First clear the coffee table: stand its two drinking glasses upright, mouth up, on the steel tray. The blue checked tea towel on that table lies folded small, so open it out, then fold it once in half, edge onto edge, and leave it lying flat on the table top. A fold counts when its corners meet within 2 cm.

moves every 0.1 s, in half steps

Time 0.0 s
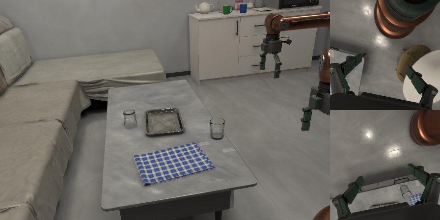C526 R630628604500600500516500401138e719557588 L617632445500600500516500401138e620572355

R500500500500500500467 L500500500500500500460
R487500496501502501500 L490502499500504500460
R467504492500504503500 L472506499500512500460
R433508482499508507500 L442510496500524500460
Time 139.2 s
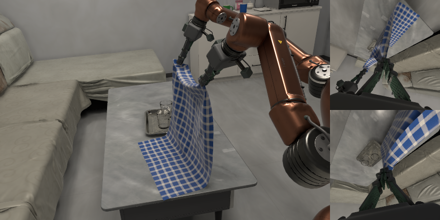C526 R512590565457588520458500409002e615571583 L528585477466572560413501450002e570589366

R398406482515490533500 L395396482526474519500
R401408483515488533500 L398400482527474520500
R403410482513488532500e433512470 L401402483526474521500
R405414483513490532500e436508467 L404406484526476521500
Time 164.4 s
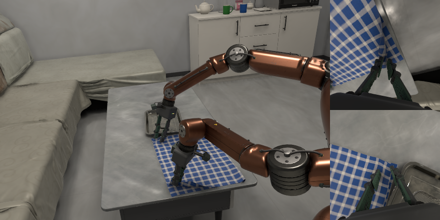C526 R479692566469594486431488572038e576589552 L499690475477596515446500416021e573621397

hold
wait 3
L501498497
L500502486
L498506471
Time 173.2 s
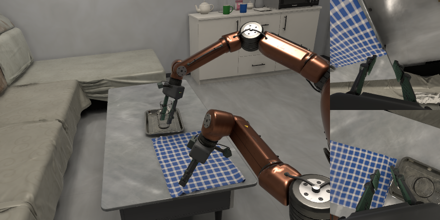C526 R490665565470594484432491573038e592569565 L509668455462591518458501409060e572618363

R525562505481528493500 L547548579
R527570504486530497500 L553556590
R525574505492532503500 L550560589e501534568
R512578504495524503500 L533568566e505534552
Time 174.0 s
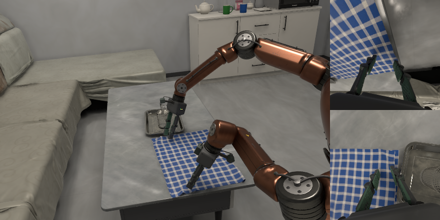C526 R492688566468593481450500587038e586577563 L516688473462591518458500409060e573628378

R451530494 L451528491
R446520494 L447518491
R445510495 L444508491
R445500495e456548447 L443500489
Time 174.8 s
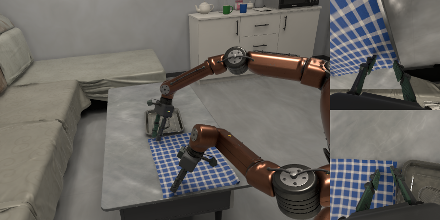C526 R475687565467593482451500587038e573590548 L500688471462591518458500409060e572626383

R524390504e551418557 L524390504e485444481
R543374503e572400570 L545380507e486440475
R552376502500498500500 L550378508e489440479
R547398503 L547398506e491450487
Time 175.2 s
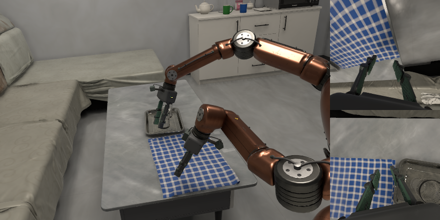C526 R481668566467593482451499587038e583576558 L506668472462590518458501409060e570617380

R537428502 L534424504
R523458499 L521456503
hold
hold
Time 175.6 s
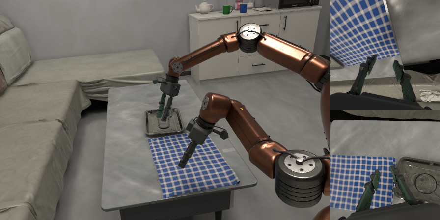C526 R485661566467593482451500587038e590570563 L509661472462591518458500409060e570612378

hold
hold
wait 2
R487516492499506503522
R474536481499514506500
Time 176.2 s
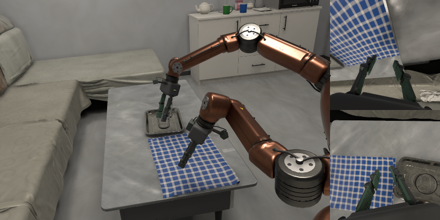C526 R484662565467593482452500588039e590570563 L509661472462591518458500409060e570612379

R451568465497526509500
R435592454496534512500
R429610449494538513500
R435614454496534512500
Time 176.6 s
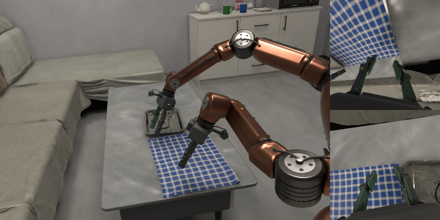C526 R476674559460590486466500594060e581575555 L509661472462591518458500409060e570612379

R455602467497524509500
R476580482500514507500
R490548492
hold
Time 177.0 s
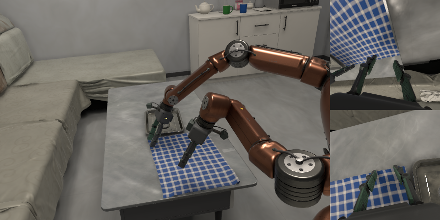C526 R470689555455589489476500597060e574583548 L509661473462591518458500409060e570612379

hold
R500500500
hold
hold
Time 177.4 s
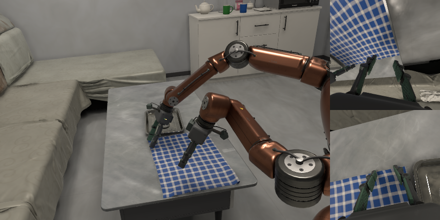C526 R470690555454588490477499597060e574584548 L509661472462591518458500409060e570612379

R502500499
R502504499
R502510499
R500512500
R500512500
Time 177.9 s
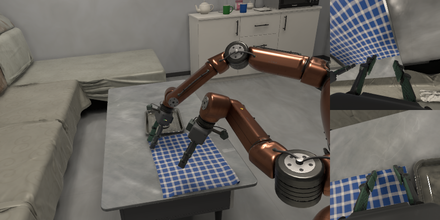C526 R470692555454588490477499597060e574585547 L509661472462591518458500409060e570612379

R500512500
R502514499
R500498500
R502498499
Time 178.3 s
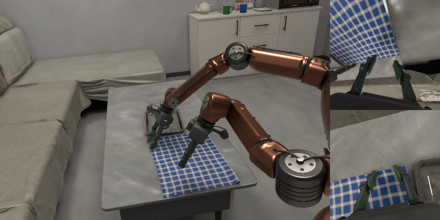C526 R470692555454588489477499597060e573586547 L509661472462591518458500409060e570612379

hold
hold
hold
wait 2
R502500499498500501500
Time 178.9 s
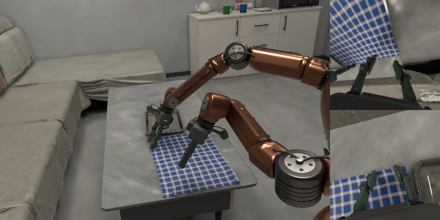C526 R470692555454588490477499597060e573585547 L509661472462591518458500409060e570612379

R502500499497500499500
hold
R500502500
hold
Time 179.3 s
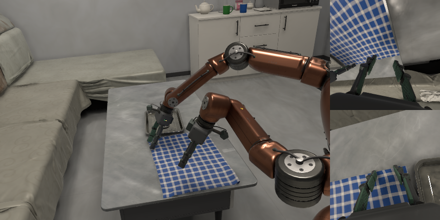C526 R470692555454588489477501597060e574586548 L509661472462591518458500409060e570612379

hold
hold
R501502502500500500514
R500502504
R500502507
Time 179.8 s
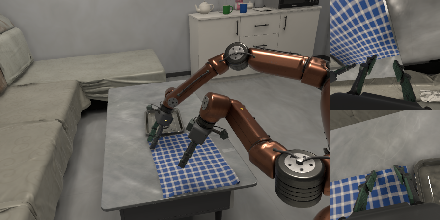C526 R470692555455588489477500597064e574586548 L509661472462591518458500409060e570612379

R499502510
R499500510
hold
hold
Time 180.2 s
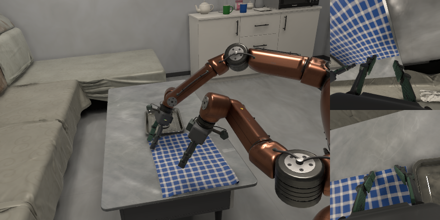C526 R469693556455588489477501597074e574587548 L509661472462591518458500409060e570612379

hold
hold
R500492500
R500482500
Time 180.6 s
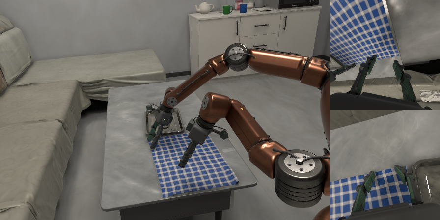C526 R469692557455588489477501597074e574587548 L509661472462591518458500409060e570612379

R503462501
R507440500
R519414500
R534398497
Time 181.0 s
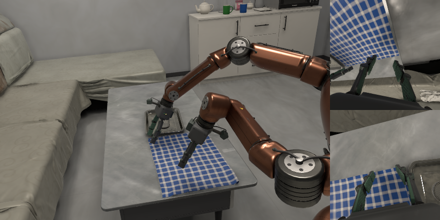C526 R471682557454588489477500597074e576580550 L509661472462591518458500409060e570612379

R551390498e556394528 Le500500500
R563394498e562390519
R561408499502500499500e556402509
R554428499e547422503
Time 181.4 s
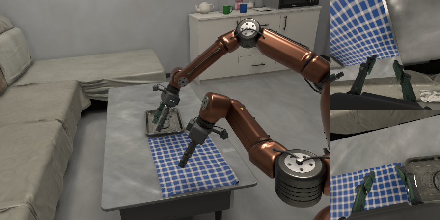C526 R480666556454588489477500597074e585563554 L509661472462591518458500409060e570612379

R538454499e531450499
hold
hold
R502496499
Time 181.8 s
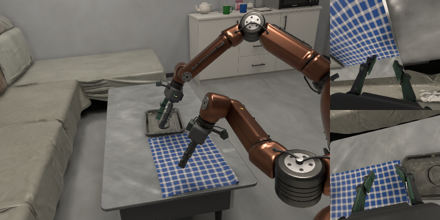C526 R484662557454588489477500597074e589557554 L509661472462591518458500409060e570612379

R500498500500500500500
hold
hold
hold
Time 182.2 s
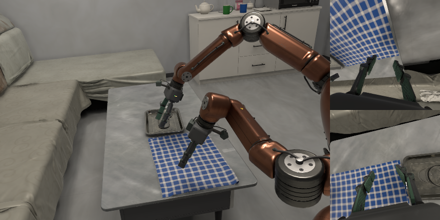C526 R483662557454588489477500597074e589557554 L509661472462591518458500409060e570612379

hold
hold
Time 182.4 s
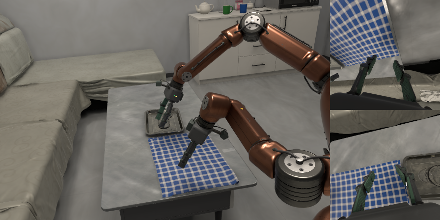C526 R483662557454588489477500597074e589557554 L509661472462591518458500409060e570612379

hold
R502498499
done
